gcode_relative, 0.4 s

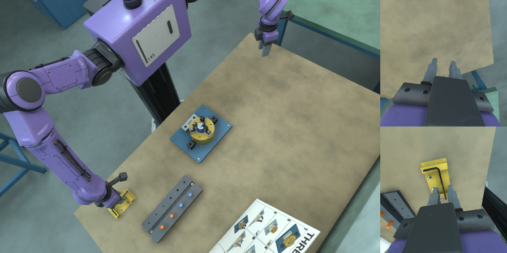R 332 -534 38, 0 0 -100, -100 1 0, 23. L 401 309 133, 0 1 -100, -80 60 0, 32. Base. Camera 715 -342 898, -38 22 -90, 74 66 -15

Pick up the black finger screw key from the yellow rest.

T1 G91 G1 X0.1 Y-0.6 Z-4.4 A0.0 B0.0 C0.8 S22.9
